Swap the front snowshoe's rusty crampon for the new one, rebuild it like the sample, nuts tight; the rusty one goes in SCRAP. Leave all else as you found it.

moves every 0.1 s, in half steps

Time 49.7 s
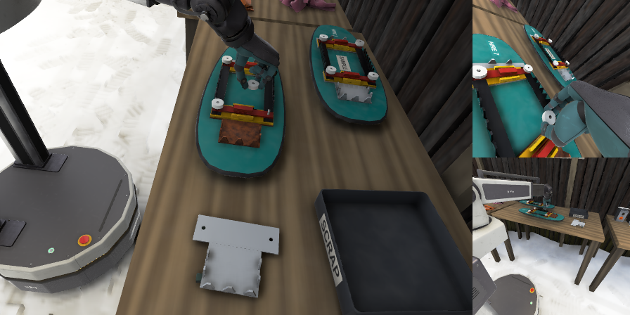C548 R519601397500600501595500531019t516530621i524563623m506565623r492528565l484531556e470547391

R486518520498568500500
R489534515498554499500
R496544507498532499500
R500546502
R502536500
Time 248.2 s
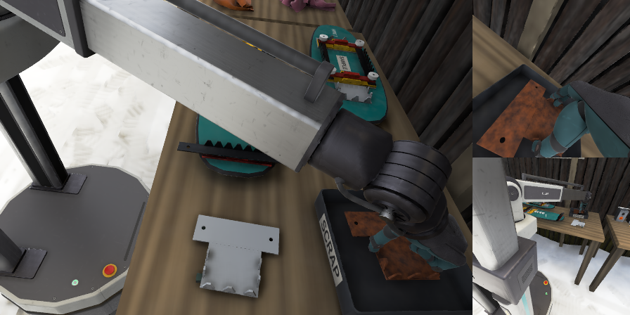C548 R581613303502600506600498499080t515500623i524599621m507591623r492529564l483531556e531557309

R500552500t502539495
R500536500
R500520500
R500510502
hold
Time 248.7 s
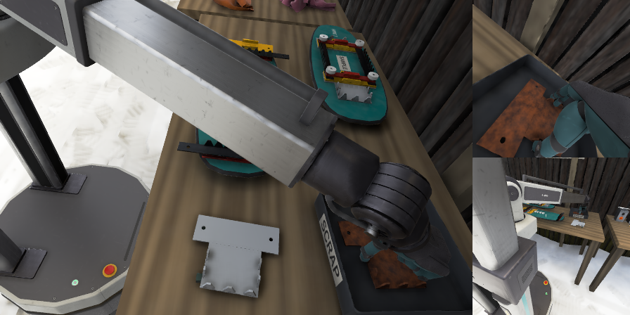C548 R581620303502600506600498499080t515500623i524599621m507591623r492529564l483531556e531565309

R500500500
hold
Rt502530498i500486503m499489500
Rt500510500i500495501m500496500r500500499
Rt500499500i500501500m500501500r499500500l501500500
Rr499500500l500500499
Rm500502500r500500499l499500500
Rt501500500i500501500r501500500l500500501
Rt500498500i500502499m500504500
Rt500493500i500504499m499511500r500500503l501499504
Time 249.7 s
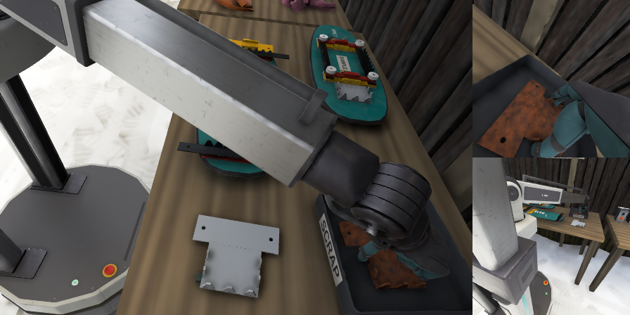C548 R580620303502600506600498499086t515496622i523602620m507593624r493528564l483531556e531565309

Rt500492500m499516499r499501506l500500505
Rt500495500i500501500l499501510
Rm500504499r499502508
Rt500501500m500498500r499501506l500500503
R500496500r499501506l500501502
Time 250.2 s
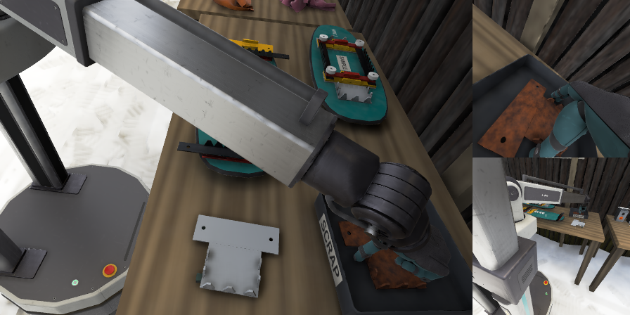C548 R580620303502600506600498499093t515490622i524604619m506606623r491530575l482531566e531565309

R500484500r500501503l500501502
R500466500r500501502l500501505
R500436500
R494412499
R458426498500504500500
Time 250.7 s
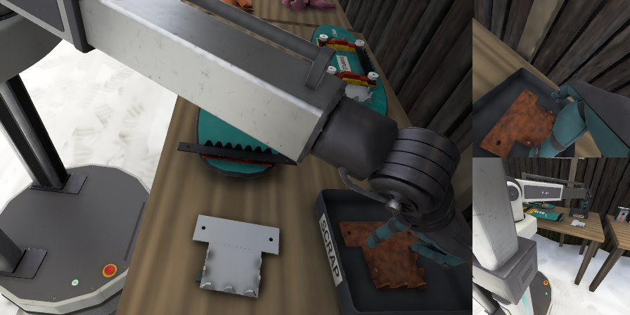C548 R580607303502600505600498499093t515490622i524604619m506605623r491531578l482532570e530553309

R419456495498508500500
R394480495499510502500
R381496494499512502500
R378502490499512502500
R378502490497510503500
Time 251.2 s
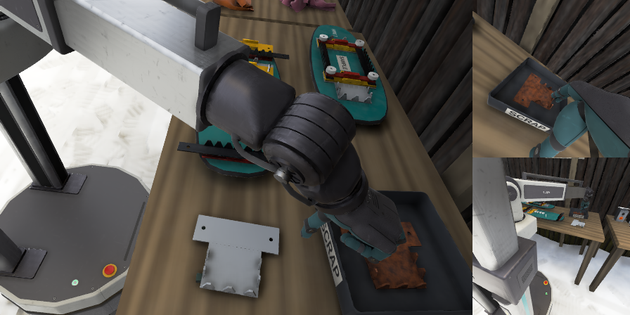C548 R548600300502600503599499488093t515490622i524604619m506605623r491531578l482532570e502548312

R379502492497510503500
R379502492497512503500
R378502490497512503500
R385508491499510504500
R416536493499508504500
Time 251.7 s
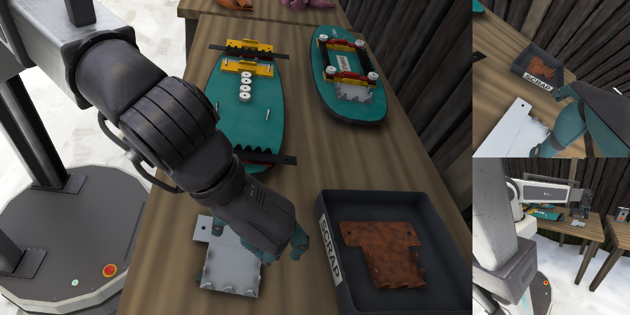C548 R518601298501600501598499479093t515490622i524604619m506605623r491531578l482532570e471548317

R452562495
R479562497
R496542499
R502520500
hold
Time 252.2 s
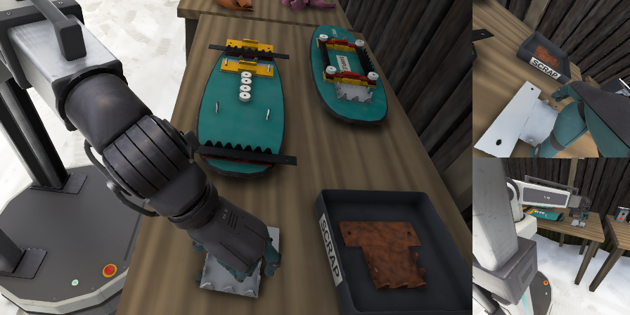C548 R511613297500600500597500477093t515490622i524604619m506605623r491531578l482532570e466557317

hold
hold
R502512501500502500500
R503524503
R502526501
R502522500
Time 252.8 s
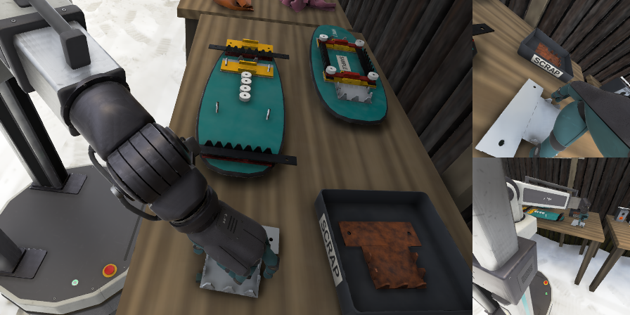C548 R511616298500600500597500476093t515490622i524604619m506605623r491531578l482532570e466561317

R502512500
R502504501
hold
hold
Rt500502500i500498501m500498500
Rt500505500i500496502m500495500
